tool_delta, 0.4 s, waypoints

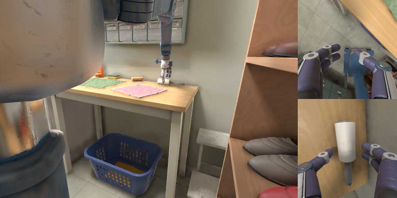R 129 163 1062, 10 93 35, 49 -35 80, 63, tips 0 -41 145, 12 39 147, -12 40 146. L -604 97 863, 0 100 0, 98 0 22, 31, tips 0 25 146, 12 -23 147, -12 -23 147. Camera 1019, 1 29 96, 100 -2 0

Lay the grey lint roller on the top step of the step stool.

R500497531500500500501t500500500i500500500m500500500 L500500500500500500501t500500500i500500500m500500500
